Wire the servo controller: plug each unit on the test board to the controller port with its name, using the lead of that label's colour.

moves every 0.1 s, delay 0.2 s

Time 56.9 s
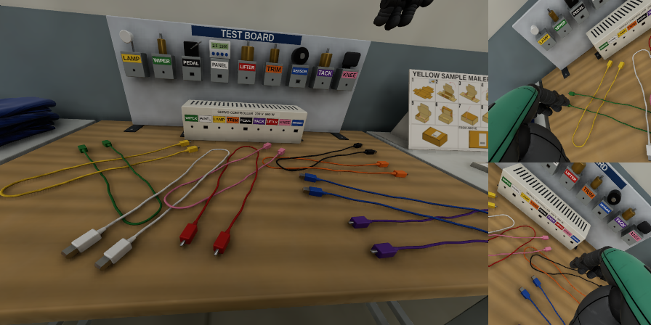C530 R546484304500600500488500599096t515488623i521606624m504606625r487607622l472604602e601498260 L435479289500600499513499401096t515512623i521394624m504394625r487393622l472396602e396494230 E492501

hold
Lm500502500
Li498500500m500519499r500511501l500502501
Li496500500m500544485r500542494l502524507
Li495500500m502554462r502563467l506554496
Lm502540457r503549448l507560468
Li498500500m502516470l505537455
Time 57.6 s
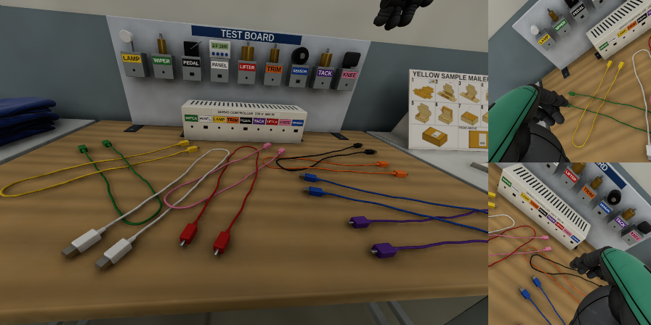C530 R546484304500600500488500599096t515488623i521606624m504606625r487607622l472604602e601498260 L435478289500600499513499401085t515512623i518395624m504429616r487425619l473412608e396494230 E492501

Ll501510466
Lm500501494l500500486
Lm500500496r500500498l500498495
Rm500498500 Lm500500497r500500496l500499497
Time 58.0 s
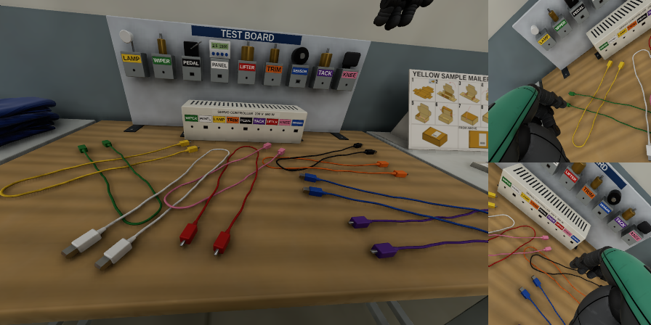C530 R546484304500600500488500599096t515488623i521606624m504606625r487607622l472604602e601498260 L435478289500600499513499401072t515512623i515395624m506456578r490460571l479462564e396494230 E492501

Ri498500500m500481499r500489501l500498501
Ri496500500m500456485r500458494l502476507
Ri495500500m502446462r502437467l506446496
Rm502460457r503451448l507440468
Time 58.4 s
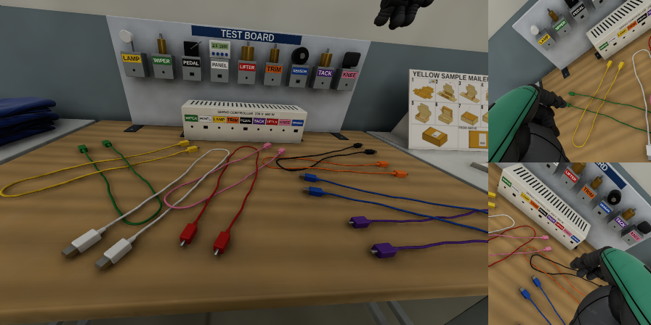C530 R546484304500600500488500599096t515488623i520606624m504593625r487598622l472602604e601498260 L435478289500600499513499401072t515512623i515394624m506456575r490460567l478461560e396494230 E492501

Ri498500500m502484470l505463455
Rl501490466
Rm500499494l500500486
Ri500499500m500500496r500501495l500501494
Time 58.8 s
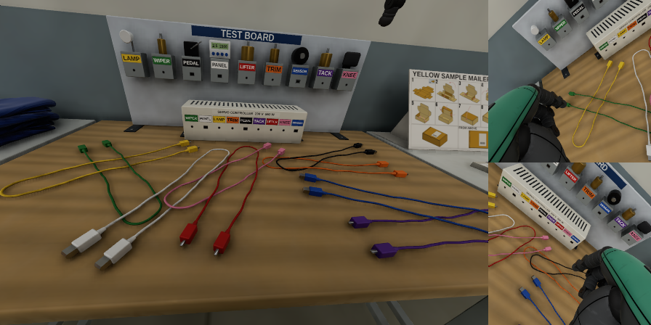C530 R546484304500600500488500599071t515488623i516605624m506544580r490540572l479537570e601498260 L435478289500600499513499401072t515512623i515394624m506456575r490460567l478461560e396494230 E492501

R500499500t500506501i500494501m500500497 L500499500t500494502i500505502
R500498500t500511501i500489501 L500498500t500489502i500511502
R500498499t500512501i500486501r500500499 L500498499t500489501i500511501
Rt500513500i500486500 Lt500489500i500512500
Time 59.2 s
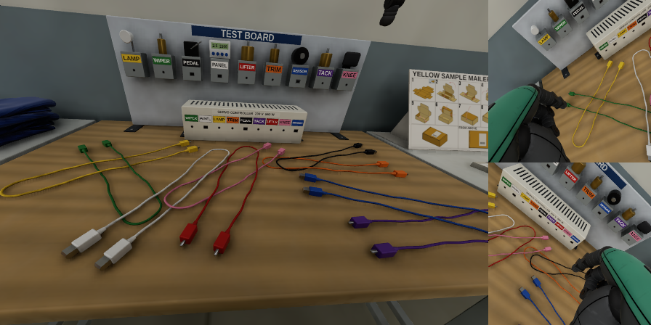C530 R546484304500600500488500599066t515492624i515601625m506544575r490541567l479539560e601498260 L435478289500600499513499401067t515509624i515398625m506456575r490460567l478461560e396494230 E492501

Rt500512500i500487500 Lt500491499i500510499
Rt500513500i500487500 Lt500490500i500511500
Rt500513500i500488500 Lt500488500i500512500
R500498500t500511500i500488500 L500498499t500489500i500512500
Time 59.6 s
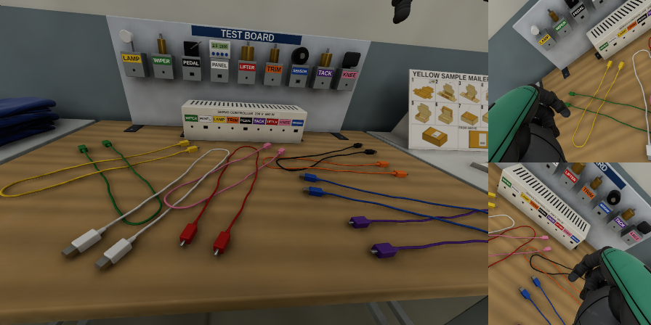C530 R546483304500600500488500599040t515508624i515582625m506544575r490540566l479539560e601498260 L435478288500600499513499401045t515495624i515414625m506456575r490460567l478461560e396494230 E492501

R500494498t500509500i500495500e501494496 L500494498t500490500i500512500e500495497
R500489497501500500500t500508500i500496500e501489495 L501489497501500500500t500491500i500505500e500490496
R501484496t500502499i500495499e501486496 L501484496t500491500i500505500e500486496
R501482497t501516496i502480495m500500497r500500498l500501498e501483496 L500482497t500498499i500506499r500500499l501500499e500483497
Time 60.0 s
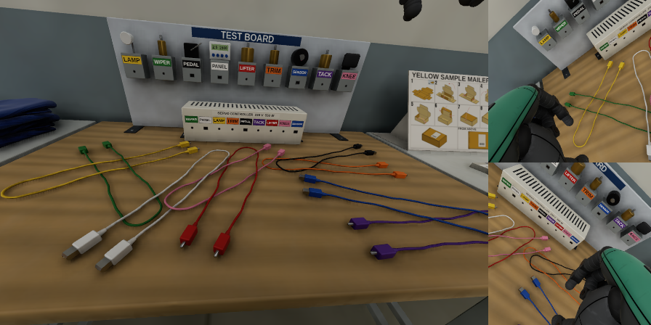C529 R546483304500600500488500599022t515520624i516571625m506544574r490540566l479539560e601498260 L435478289500600499513499401026t515483625i516427625m506456574r490460567l478461560e396494230 E492501

R500479499t500502500i500499500m501500500r500499500l501500500e500479495 L500479499t501484496i502521495m500500498r500500498l501500498e501479497
R500476499t501512498i501491498m500500499r500500499l500500499e499476495 L500476499t500499500i500501500m500500499r500499500l501500500e503478499
R500473499501500500500t499495502i498509503m500500502r500500501l500500501e497475495 L500473499501500500500t501485497i501510497m500500499r500499499l500500499e505477500
R500476499e498477495 L500476500t499505501i498490502m500500501r500500501l500500501e504479499
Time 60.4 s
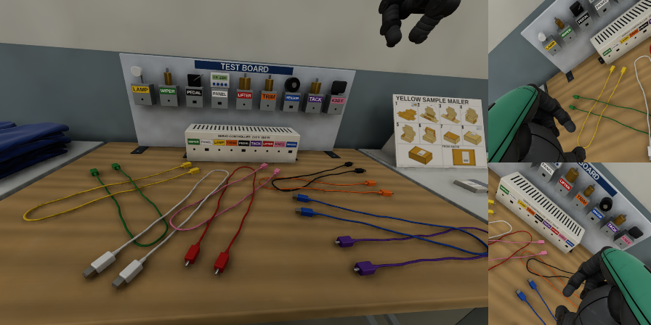C525 R545487310500600501487499599007t515530623i516561624m507544573r490540566l479539559e600503265 L434481294500600500513500401005t516470623i517442623m506456573r490460565l479461559e396499235 E492501

R500481500m500500501e501480494 L500481500e502481498
R500482500i500503500e501479494 L500482500t499509502i499491502e501481497
R500480500e500478494 L500480500t500504501e502480497
R500480499e500479494 L500480499e502480497
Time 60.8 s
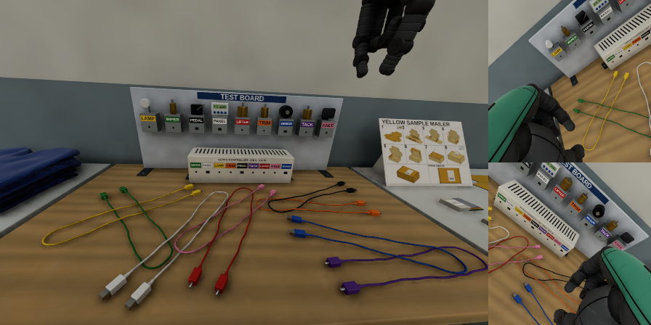C522 R544490317500600502487498599014t515527624i515567626m506544575r490540566l478539560e598506270 L433485300500600501513501401012t515472624i515434625m506456574r490460566l479461560e396503241 E492501

R500482500e501480494 L500482499e501481496
R500481500e500479494 L500481500e502480497
R500480500e500478494 L500480501e503480497
R500481500e500479494 L500481501e503480497
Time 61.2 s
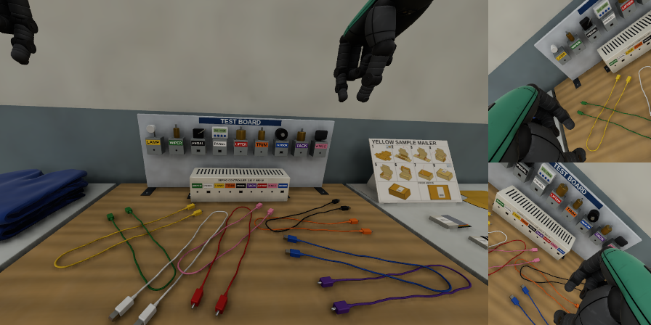C518 R542494323500600502487498599015t515526625i515568626m506544575r490540566l478539560e597510274 L432489306500600501514501401015t515475624i515433625m506456574r490460566l479461560e396507245 E492501

R500482500e500480495 L500482500e502481497
R500482500e500479495 L500482500e502481497
R500481500e500478494 L500481500e502480497
R500480501e499478494 L500480500e503479497
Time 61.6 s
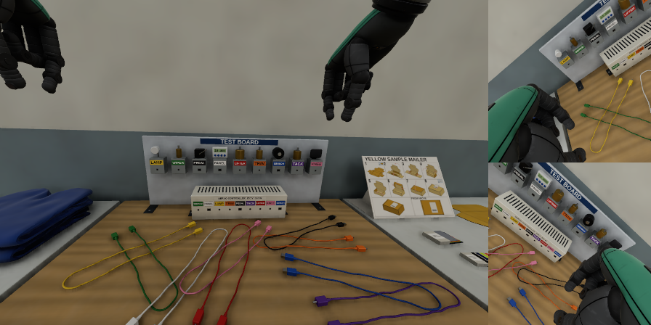C515 R541498330500600502487498599015t515526625i515568626m506544575r490540566l478539560e596513278 L431493313500600501514501401015t515475624i515433625m506456574r490460566l479461560e397511250 E492501

R500480501e498478495 L500480500e504480497
R500483500e499481495 L500483501e503482498
R500484500e499482496 L500484501e503483499
R500482501e499481496 L500483501e503483499
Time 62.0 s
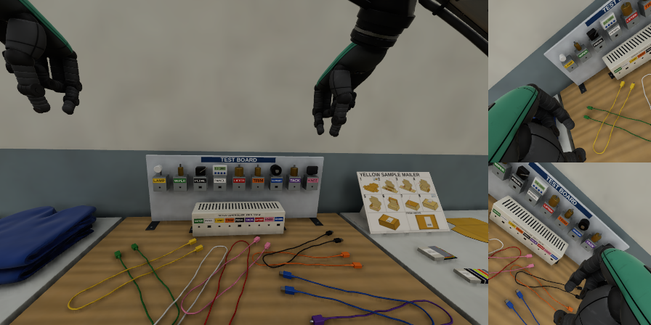C512 R541501336500600502487498599015t515526625i515568626m506544575r490540566l478539560e595514281 L430495319500600501514501401015t515475624i515433625m506456574r490460566l479461560e397513255 E492501

R500481501e498479496 L500481500500500500500e504481499
R500481500500500500500e499480496 L500481499e503481498
R500481500e498479496 L500481500e504481499
R500482500e499480496 L500482501e504482499
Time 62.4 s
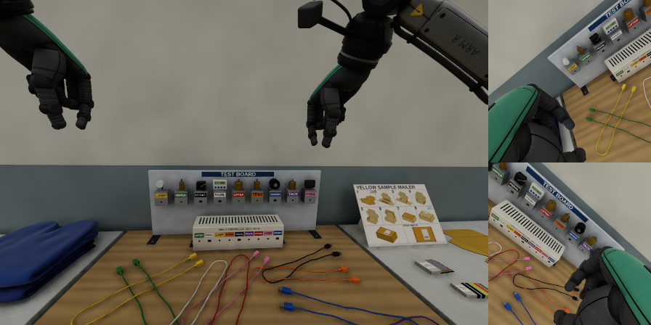C510 R540503341500600501487499599015t515526625i515568626m506544575r490540566l478539560e594516284 L429498324500600501514501401015t515475624i515433625m506456574r490460566l479461560e398516259 E492501

R500484501499500500500e499482497 L500483501e503483499
R500481501e498480497 L500481501499500500500e504481499
R500479501e498478496 L500479501e505480500
R500480500e499478496 L500480501e505482501
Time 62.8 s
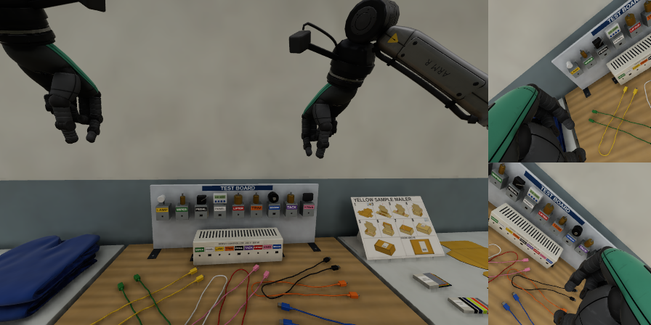C508 R539506345500600501487499599015t515526625i515568626m506544575r490540566l478539560e593517287 L429500328500600501514501401015t515475624i515433625m506456574r490460566l479461560e399517262 E492501

R500482500e499480497 L500482501e504484501
R500484501e500482497 L499485501e502486501
R499488502e501485498 L499488501e501489501
R499493501e500491500 L500492501
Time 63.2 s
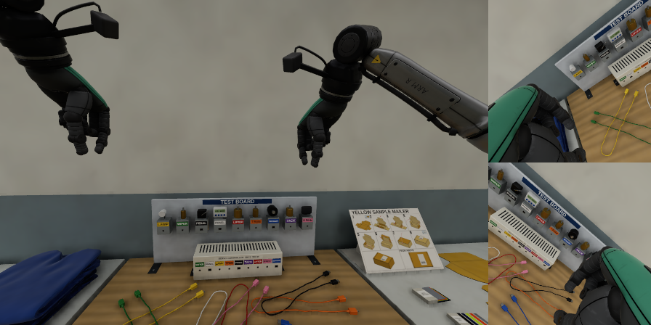C506 R538508351500600500487500599015t515526625i515568626m506544575r490540566l478539560e591519290 L428503333500600500514500401015t515475624i515433625m506456574r490460566l479461560e400521267 E492501

R500497501e499496501
hold
R500498500500500500500 L500499501
hold
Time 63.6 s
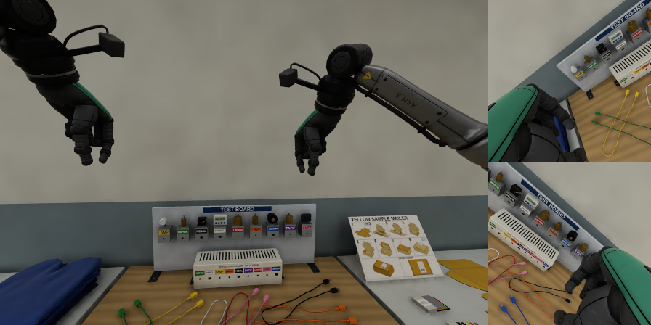C505 R538511353500600500487500599015t515526625i515568626m506544575r490540566l478539560e591520292 L427506336500600500514500401015t515475624i515433625m506456574r490460566l479461560e400523269 E492501

R500498499 L500498499
hold
B502499500
B506498499
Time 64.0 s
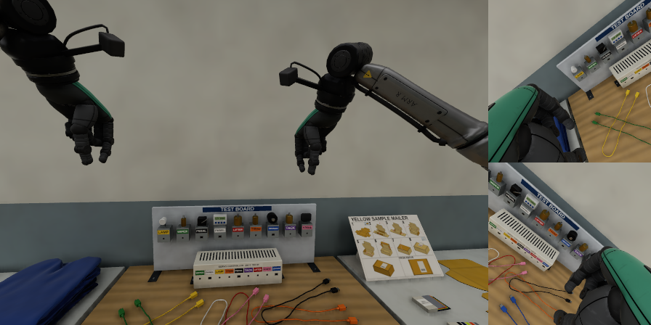C505 R538511353500600500486500599015t515526625i515568626m506544575r490540566l478539560e591520291 L427505336500600500514500401015t515475624i515433625m506456574r490460566l479461560e400523269 E492501

B512497498
B518495497
B524493497
L501501504499500500500 B529492496
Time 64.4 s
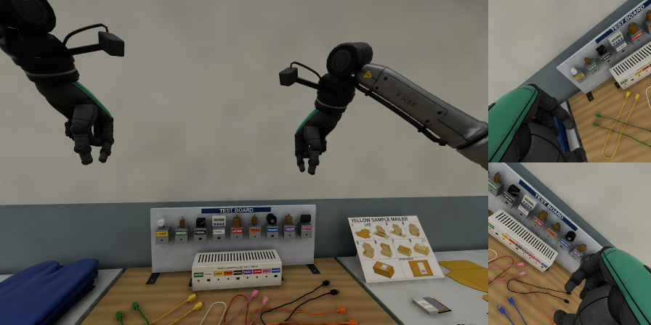C505 R538510353500600501486499599015t515526625i515568626m506544575r490540566l478539560e591520292 L427505336500600500514500401015t515475624i515433625m506456574r490460566l479461560e400523269 E492501

B532491495
B535490495
B537489495
B538489494
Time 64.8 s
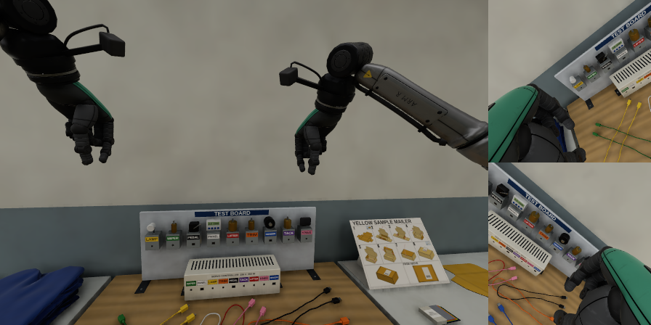C505 R538511353500600500486500599015t515526625i515568626m506544575r490540566l478539560e591520290 L428505336500600499514499401015t515475624i515433625m506456574r490460566l479461560e400522267 E492501

B538489494
L500499500 B538490494
B537490495
B535490495
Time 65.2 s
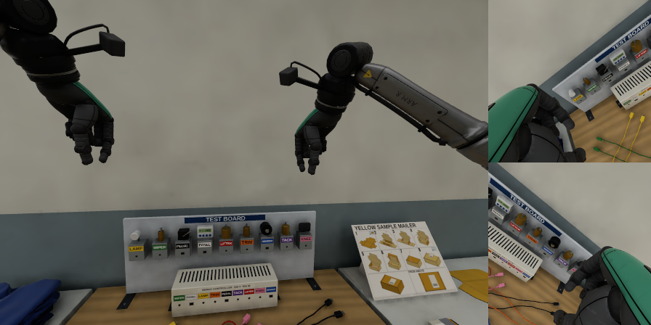C505 R538511353500600500486500599015t515526625i515568626m506544575r490540566l478539560e590520289 L428505336500600499514499401015t515475624i515433625m506456574r490460566l479461560e400522267 E492501

B531491495
B527492496
B522494497
B517495498
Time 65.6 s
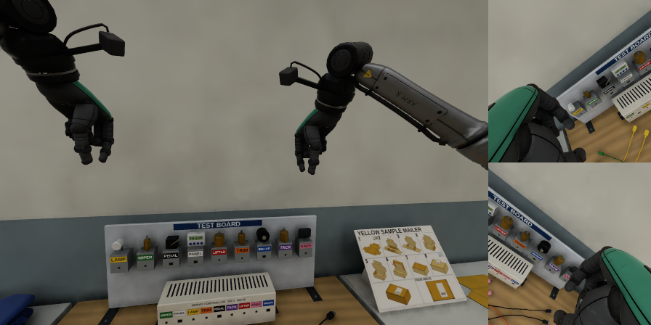C505 R538511353500600500486500599015t515526625i515568626m506544575r490540566l478539560e591520291 L427505336500600499514499401015t515475624i515433625m506456574r490460566l479461560e400522269 E492501

B511497498
B506498499
hold
hold
